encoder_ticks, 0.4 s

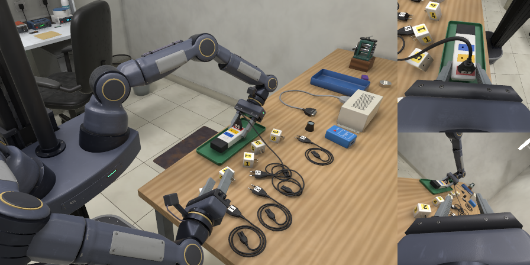R joints 7 78 28 72 53 63 -2, 507 148 167, -21 97 7, 67 9 74, 60. L joints 61 62 10 45 3 101 28, 358 530 32, -11 -76 -64, -99 14 0, 54. Torso joints 512. Camera 778 -319 701, -47 66 -58, 82 58 -1
2129,2938,2364,2867,2648,2769,2029,60,2743,2752,2158,2562,2083,3202,2371,54,512

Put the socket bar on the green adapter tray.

2129,2938,2364,2867,2647,2770,2030,60,2744,2764,2155,2556,2082,3195,2368,44,512
